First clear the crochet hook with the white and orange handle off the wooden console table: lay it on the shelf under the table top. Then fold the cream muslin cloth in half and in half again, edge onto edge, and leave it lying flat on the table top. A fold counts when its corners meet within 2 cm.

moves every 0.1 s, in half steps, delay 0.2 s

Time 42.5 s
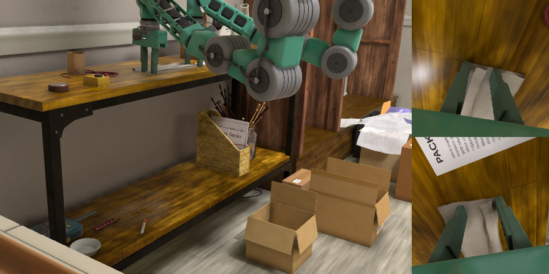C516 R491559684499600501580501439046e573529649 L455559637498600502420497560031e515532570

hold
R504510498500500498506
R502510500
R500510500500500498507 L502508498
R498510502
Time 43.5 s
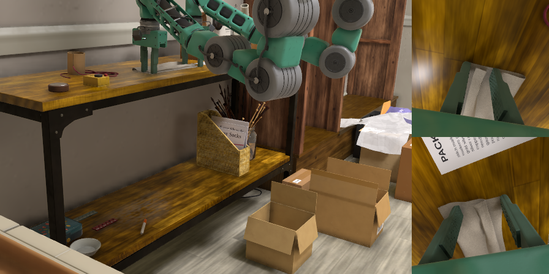C516 R490558685500600501580501439061e572528650 L455559637497600502420496560031e515532570

hold
hold
R502494500 L502492498
R500480500500500500490 L500478500500500500490
R490470505500500500490 L492470508500500500490
R481472511498500500460 L485472517500500500483
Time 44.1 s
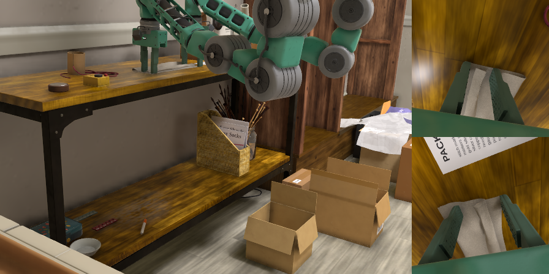C516 R489558685500600501580500439061e571528650 L455559637498600502420497560031e515532570

R473486516496500496460 L481484521494500492500
R475498515494500492460 L483492519491500488500
R477510513496500492460 L485504517491500490500
R479514513498500496461 L485508517
R486514507 L491510513
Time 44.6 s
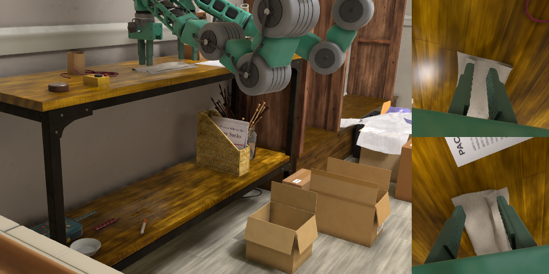C516 R485554688503600498579496439050e566522653 L452554641503600498420503560020e511524575

R494506502
L500500500502500500500
L500500500
hold
hold
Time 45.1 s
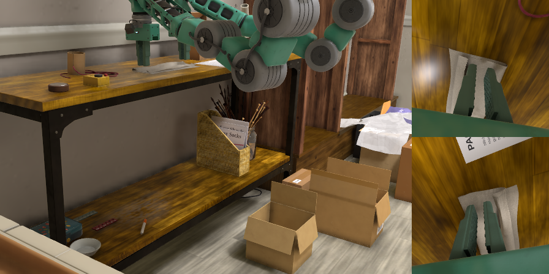C516 R482555689504600497579495439012e562521655 L450555643503600498420504560014e508523578

hold
R500512500500500502500 L500510500
R500522500502500502500 L500522498
R502528500 L500528498
R500522500500500500508e506510498 L500524498500500502506
R500516500 L500518502
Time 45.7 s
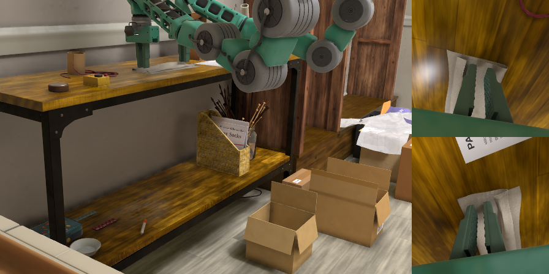C516 R482558689503600498579496439012e563523654 L450558643503600498420504560014e508524578

R498512502500500500516 L500512502502500500512
R504508498502500502500 L502508500
R508508496502500502521 L506508496500500500517e508502496
R512508493 L510508493e510500493
R512510493500500498514e504506498 L512510491500500500510e510498491
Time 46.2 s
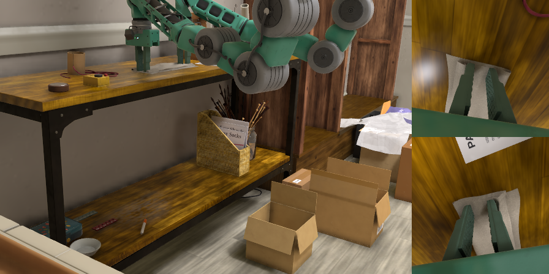C516 R482560689502600499579498439026e563525654 L450560643502600499420502560024e508528577

R512510493 L510510493
R514510491500500500512 L512510491500500500510
R514510491 L512510493
R516510491500500498511 L512510491498500500510
R516510491498500498500 L512510491
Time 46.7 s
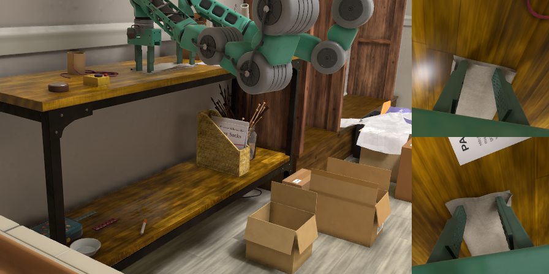C516 R484559688500600500579500439050e566526653 L451559642500600500420500560043e511527575

R513510489500500500510 L512510491500500498508
R515510489 L514510491
R513510489 L514510491
R514510491 L514510491500500500500
R512508493 L512508491
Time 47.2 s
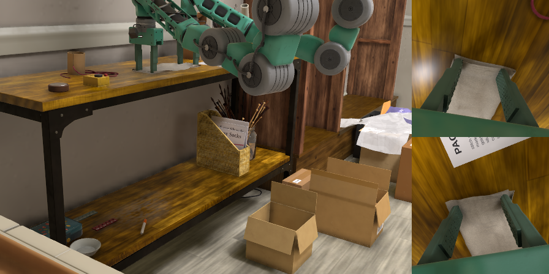C516 R486558687500600501579501439063e568527651 L453558641500600501420500560055e512528574

hold
hold
hold
hold
R504498498504500506500 L502496498504500508500
R504486498509500514500 L502484498509500514500e519516485
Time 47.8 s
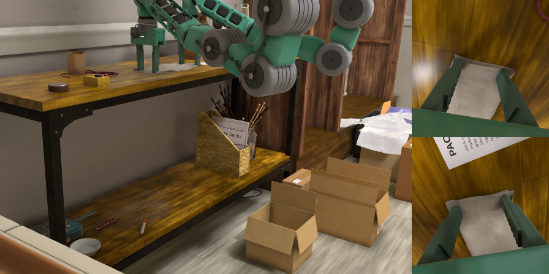C516 R487558686500600501580500439063e569527651 L454558640500600501420499560055e513528573

R504474498513500519500 L502472498513500519500
R500466498513502519490 L500466492515500519485
R488466493511512517464 L484464469517496521500
R477474481507522516500 L472468435517490519500
R470486470501532512500 L465472404515486515500
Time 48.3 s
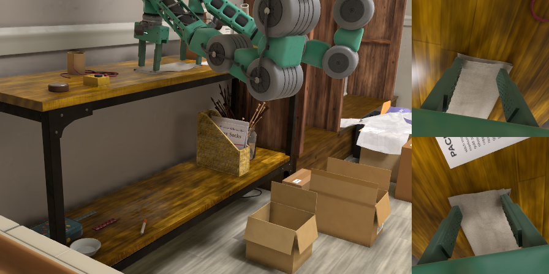C516 R488554685490599507579513440063e573532649 L454554640490599508421487560055e516532570

R468490464497538510500 L462474388515484513500
R466492466495542510500 L460478384515484511500
R466492468495542510500e481502489 L458478388515484511500
R466492466495542510500 L460478388513484511500
R466492464494540508500 L462478392513484511500
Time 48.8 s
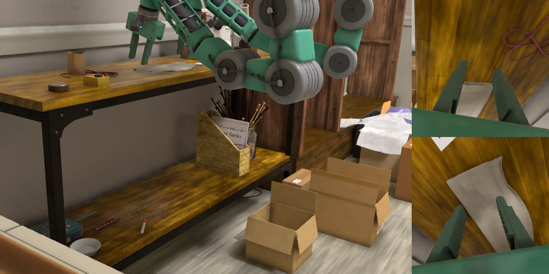C516 R481550679482598512559521422045e570535646 L446547619475595520418468548040e522541556

R466492464494540508500 L467482410511488509500
R466494464494542508500 L474488435508490506500
R468496462494542506500 L486494465
R470496460492542504500 L495498486
R470500456492540502500
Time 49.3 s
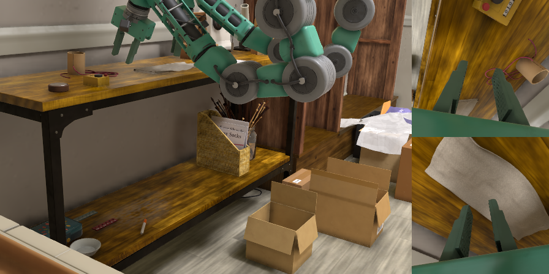C516 R473548671480597514527520406027e564536643 L438542596465590526417457535040e525546547

R471502453490540503500
R471502449490540501500
R471502449490542501500
R469502450490542501500
R471504451490540501500e477478483
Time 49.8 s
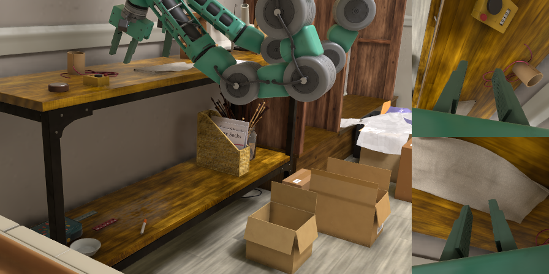C516 R466548660483597514494513401027e558534640 L438542594464590526416457534040e525547546

R471502449490540503500e479476483
R471502449490540503500
R471506449490540501500
R471502453490538501500
R476500461492532500500
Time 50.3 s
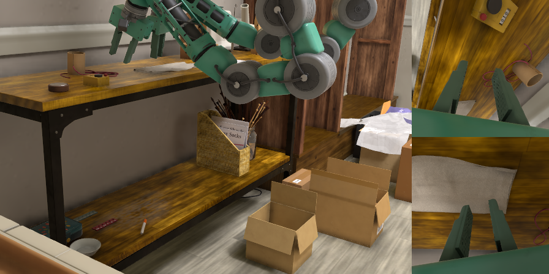C516 R459548648487598512461506408027e551529635 L438542594464590526416457534040e525546546

R484500473494524502500
R493500484
R498502494
R500500500500500500500
hold
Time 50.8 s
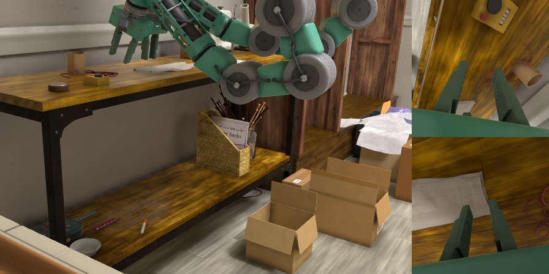C516 R454549640489599509440500420027e546527633 L438542594464590526416457534040e525546546

hold
R498510500496500494500
R496522500493500488500
R494530500491502484500
R494532500491502484500
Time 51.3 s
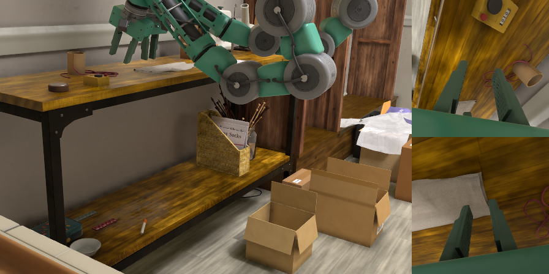C516 R454549640490599508440500420027e546527633 L438542594465590526416457534040e525546546

R496534498491500488500
R498536500494500492500
R500532500
R500526500
hold
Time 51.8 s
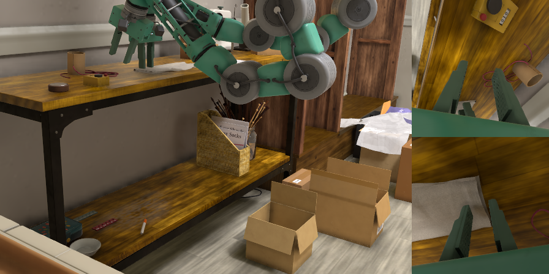C516 R453557640501600501440501420027e542523635 L437542594464590526416457534040e525546546

R500506500
hold
hold
R500510500500500498485
R500514500500500498473
hold
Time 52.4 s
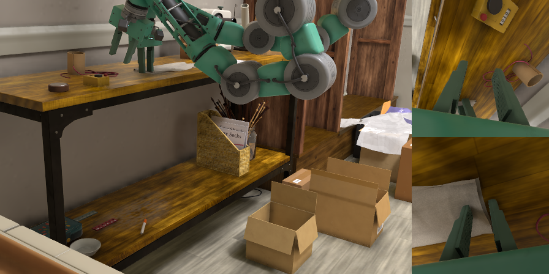C516 R453560640501600501439501421027e542525635 L438542594464590526416457534040e525546546

hold
hold
R504510496
hold
hold
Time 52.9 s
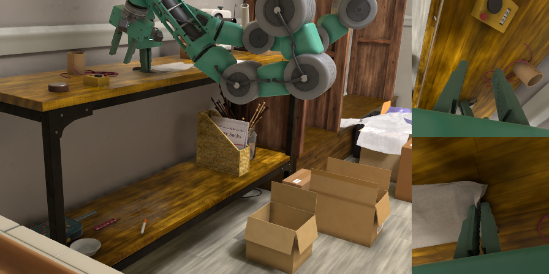C516 R452561640501600501439502421003e542525635 L438542594464590526416457534040e525546546

hold
hold
hold
R502502500
R504484502496500504500
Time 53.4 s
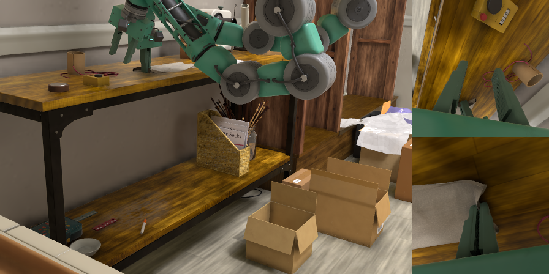C516 R452561640501600501439502421002e542526635 L437542594464590526416457534040e525546546

R506462508490500507500
R513438515485500511500
R517432523483500513500
R517442525485500511500
R517460521488500509500e521486521 Le486520507
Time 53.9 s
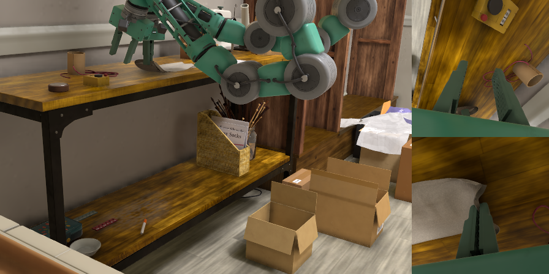C516 R454553641496600495439493421002e543525637 L438542594465590526416457534040e525546546

R511478511e515486511
Re508494504
hold
R500500500
hold
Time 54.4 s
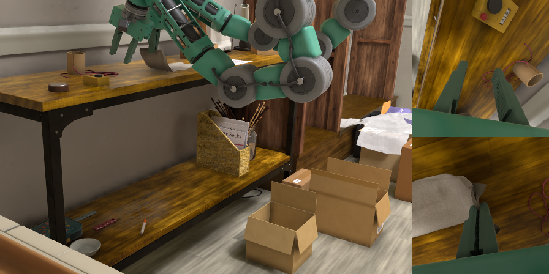C516 R457546645491599488440485421002e547523641 L438542594464590526416457534040e523549547

hold
hold
R511488515494500504500
R526476535488500509500e529496524 Le500502500
R541468556485500511500
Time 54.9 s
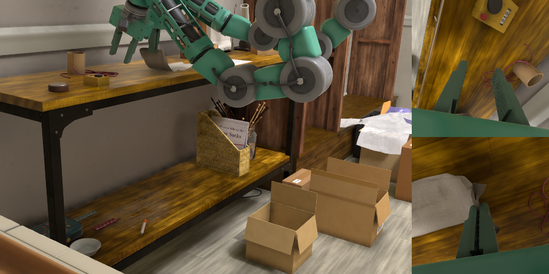C516 R457546645491599488440485421002e547523641 L438542594465590526416457534040e523548547

R552472565485500511500
R554484569486500509500
R556492571488500507500
R556506571
R556518573
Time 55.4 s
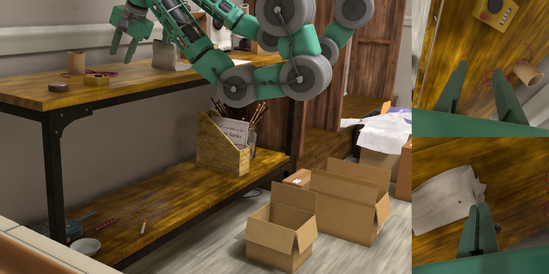C516 R468540659482596477442471424002e557525648 L438542594465590526416457534040e523549547

R556536571504498496500
R552548567510498491500
R541550552513500489500
R528544537513500489500
R513526519510500493500
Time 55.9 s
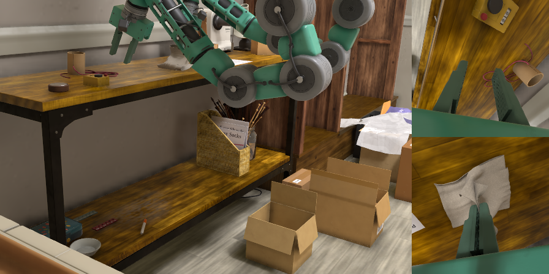C516 R481547676485597479442474423002e566528654 L438542594465590526416457534040e523549547

R504512508
hold
R500500500
hold
R502508502502500498500
R504520504506500496500e502504494
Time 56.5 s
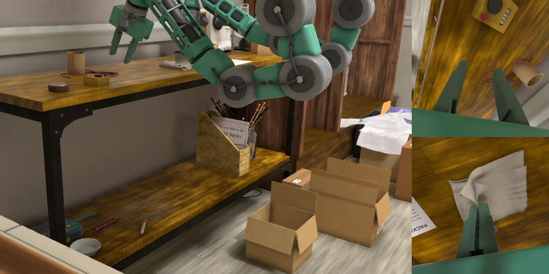C516 R483551679488598484441480422002e568529653 L438542594465590526416457534040e523549547

R506530506510500493500e505504490
R508532508512500493500e507500490 Le502500500
R508524506510500493516
R504514504
R500504502
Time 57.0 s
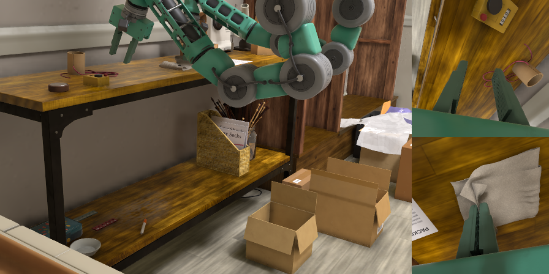C516 R484556680493599490440488421002e569530652 L438542594464590526416457534040e523548547

hold
hold
hold
hold
hold
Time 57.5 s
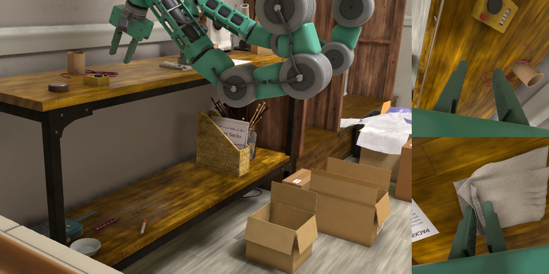C516 R485558681494599491440489421018e569530651 L438542594464590526416457534040e523548547

R504500506
R513500515502500498500
R519500525504500496500
R522500529506500496500
R520504529506500496500
R517508523
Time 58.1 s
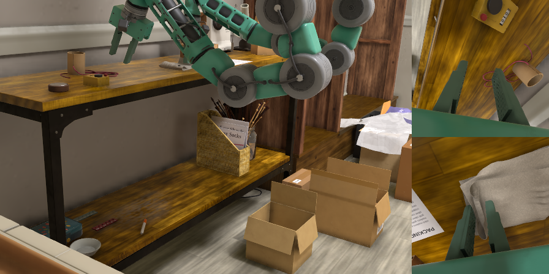C516 R487558683495600492440491421018e570529652 L438542594465590526416457534040e523548547

R513512515502500498500
R508514508
R504512504
R500508502
hold
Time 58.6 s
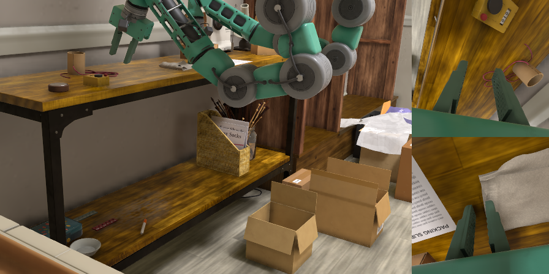C516 R490559688497600495440494421018e572530652 L438542594465590526416457534040e523548547

hold
hold
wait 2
R494482498508500500540
R484462495512500501540
R465452488514500503540
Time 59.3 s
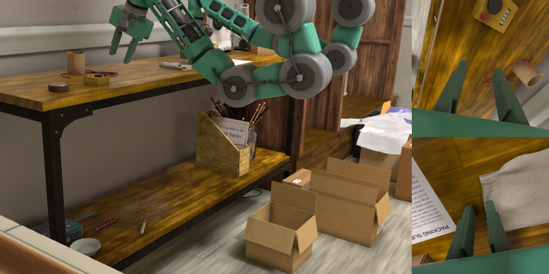C516 R490560688497600495440494421018e572530652 L438542594464590526416457534040e523548547

R451462483510500503540
R443474481506500504540
R441482481502500504540
R451502483500500500537
R461520484498500496500
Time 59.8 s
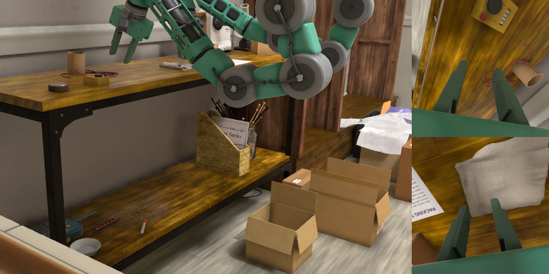C516 R481551685495600504440500420038e566526651 L437542594464590526416457534040e523548547

R479536491496500494500
R492536496496500494500
R500526500496500496500
hold
hold
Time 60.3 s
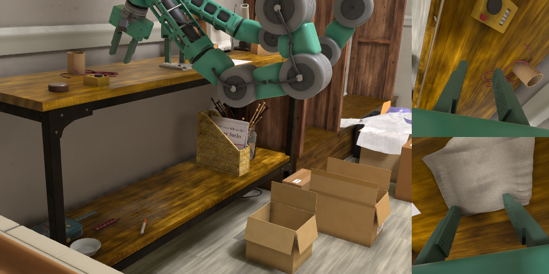C516 R474557683498600501439500420070e559525652 L438542594464590526416457534040e523548547

hold
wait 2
R506484496502500502500
R512468491502500504500
R523460483504500506500
R531468476502500506500
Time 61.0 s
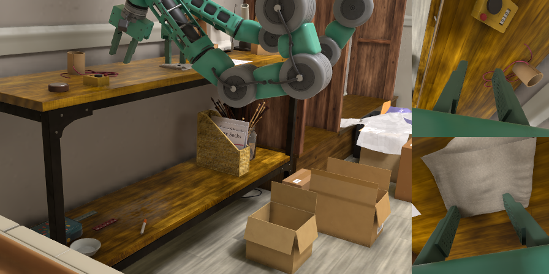C516 R475556682498600502440500420070e559526652 L437542594464590526416457534040e523548547

R538480470502500504500
R542490468502500502500
R544498468
R540504468
R531520476498500496500
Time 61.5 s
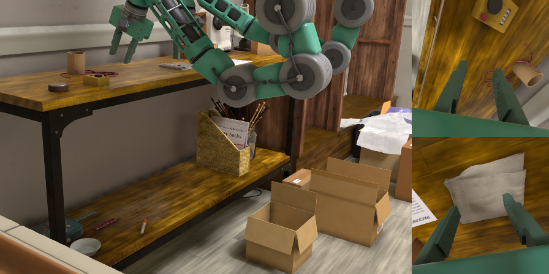C516 R483550676494600504440500420070e567527647 L438542594465590526416457534040e523548547

R519532485496500494500
R508536494494500492500
R502532498496500494500
R500522500
hold
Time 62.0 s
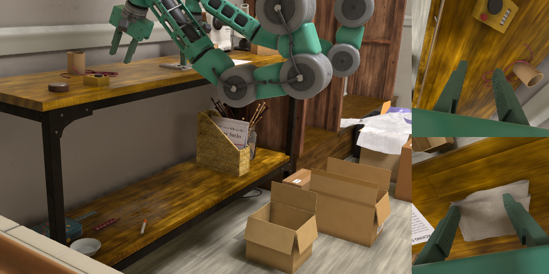C516 R488555672497600502440500420070e573530645 L438542594465590526416457534040e523548547

hold
hold
R500484500502500506500
R502466500507498512500
R506452502513496517500
R514454501515496519500
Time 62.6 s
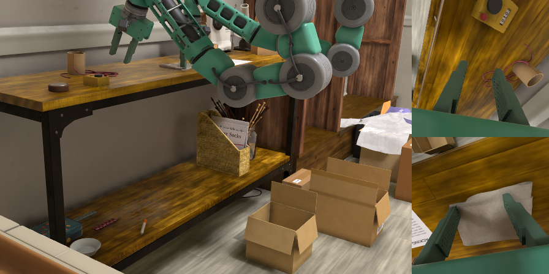C516 R488557672498600502440500420070e573531645 L437542594464590526416457534040e523548547

R532464500517498523500e543548484
R550474499519498525500
R566484498519498527500
R572484498519500527500
R572490498519500527500
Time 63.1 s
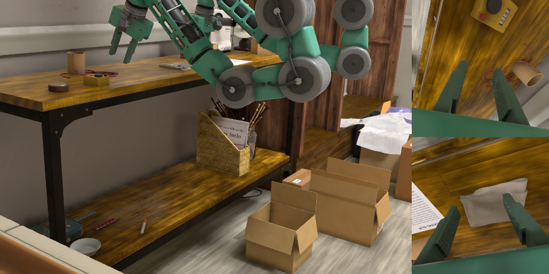C516 R493548672480597514442500419070e581539641 L437542594465590526416457534040e523550547

R568490498519500525500
R556490499515500519500
R542492500511500515500
R522498501
hold
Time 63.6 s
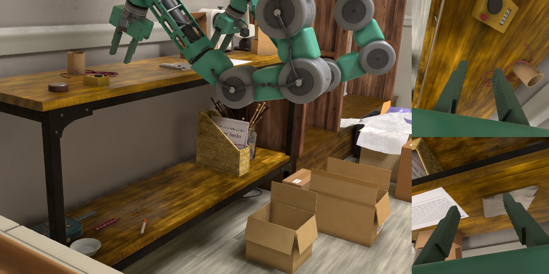C516 R510544671460587528442500419070e600555636 L438542594465590526416457534040e522549547

hold
hold
hold
hold
hold
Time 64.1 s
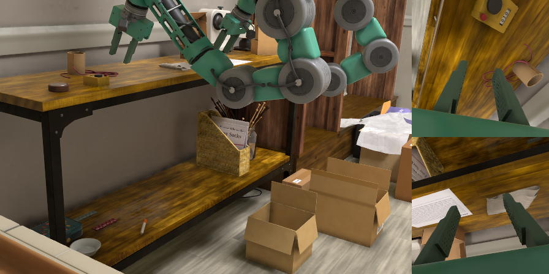C516 R512544672457585530442500419070e604558635 L437542594464590526416457534040e523549547

hold
hold
hold
hold
hold
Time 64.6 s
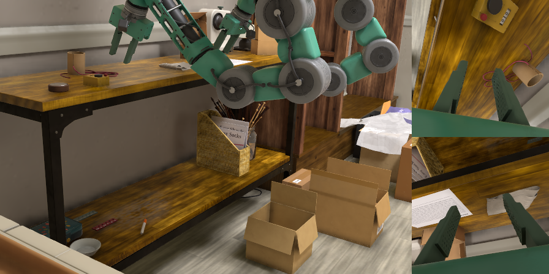C516 R512544672457585530442500419070e604557635 L438542594464590526416457534040e523549547

hold
hold
hold
hold
hold
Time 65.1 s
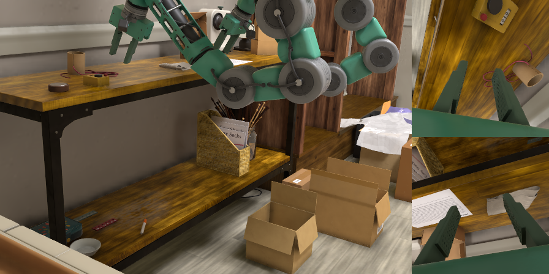C516 R512544671457585530442500419070e604557635 L438542594464590526416457534040e523549547

done
